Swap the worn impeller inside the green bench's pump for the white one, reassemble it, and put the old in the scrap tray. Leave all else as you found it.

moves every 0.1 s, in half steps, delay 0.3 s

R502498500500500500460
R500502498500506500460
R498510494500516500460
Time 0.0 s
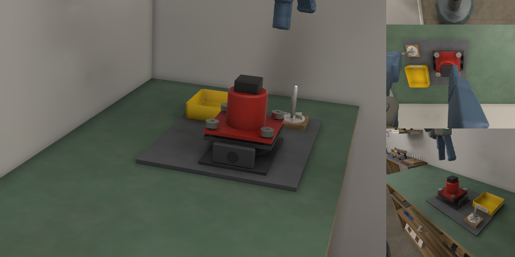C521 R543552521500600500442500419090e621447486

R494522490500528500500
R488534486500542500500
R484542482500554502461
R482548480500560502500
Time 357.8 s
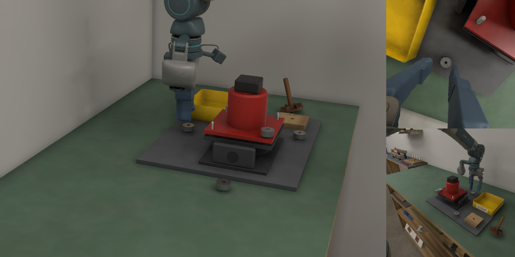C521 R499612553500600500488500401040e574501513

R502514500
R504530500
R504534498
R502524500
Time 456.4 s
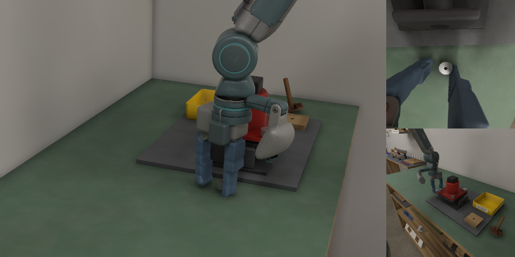C521 R519622487500600500580500440040e576480480

hold
hold
hold
R502492500
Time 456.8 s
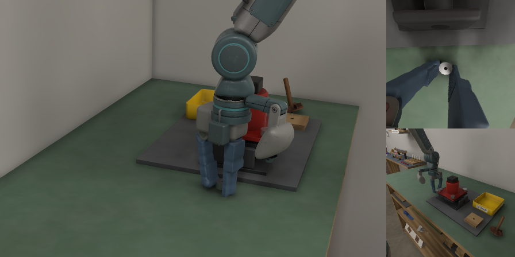C521 R519622488500600500580500440024e576480480

R502486500
R504482500
R504482500
hold
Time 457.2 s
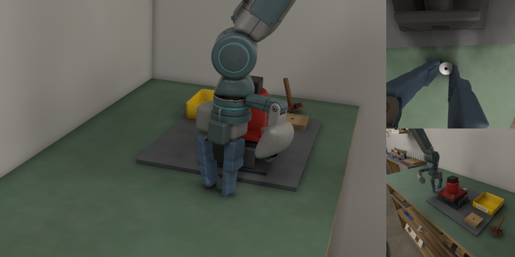C521 R519621488500600500580500440024e576480480

R502494500
hold
hold
R502478504500498500500
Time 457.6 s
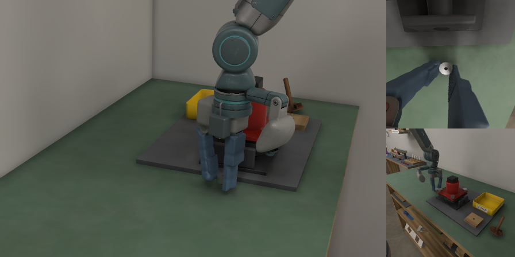C521 R519619488500600500580500440024e577479480

R502460512500496500500
R500444528500490500500
R497436546500484500500
R493424560500480500500
R493414566500478500500
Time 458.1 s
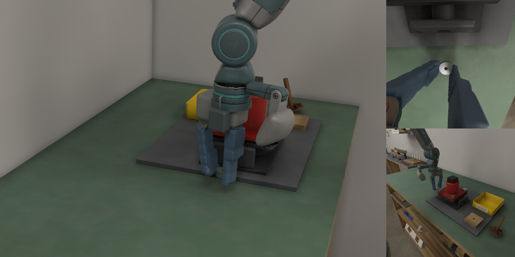C521 R519615489500600500581500441024e579476481

R493410570502478500500
R493412570502478500500
R495416566500478500500
R495424558500480500500
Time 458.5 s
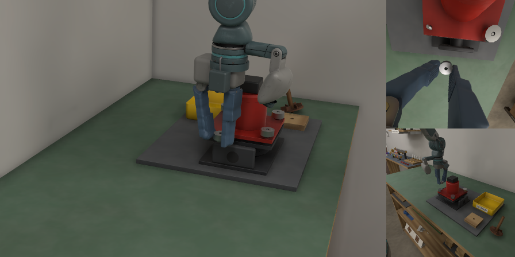C521 R517600500500600499588500453024e586470486

R497440546502486500500
R500460530502490500500
R500480514
R502492504
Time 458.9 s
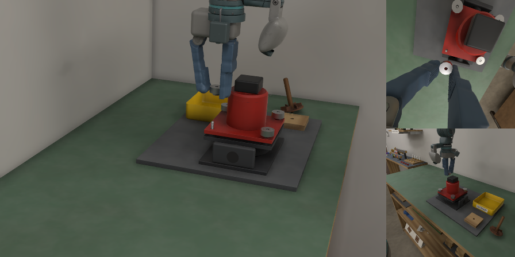C521 R515582514500600499595500467024e592465491

hold
hold
R502518500
R502540500
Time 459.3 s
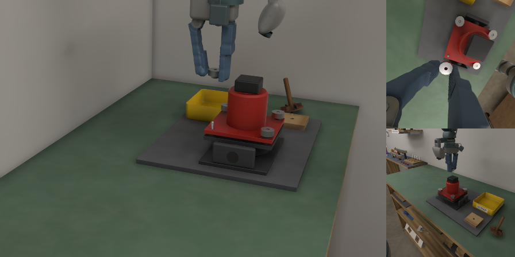C521 R515577518500600500596500472024e593464492

R502566500
R504576500
R504572500
R502558500
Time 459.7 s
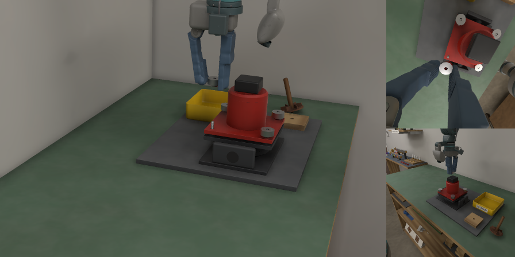C521 R515583518500600500596500472024e592466492

R504540500
R504524500
hold
R502500502
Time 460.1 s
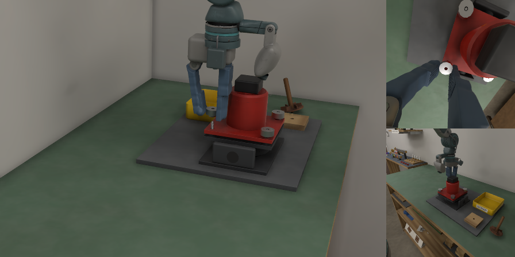C521 R515598518500600500596500472024e586472494

hold
hold
R502504500
R502510500500508500500
R498508498500544500500
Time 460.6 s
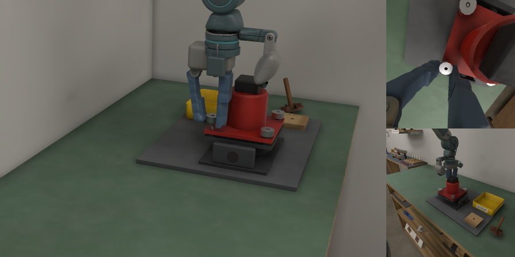C521 R515601518500600500596500472024e584474495

R492502496500582500500
R488498498500602502500
R488498500500606502500
R488498504500606502500
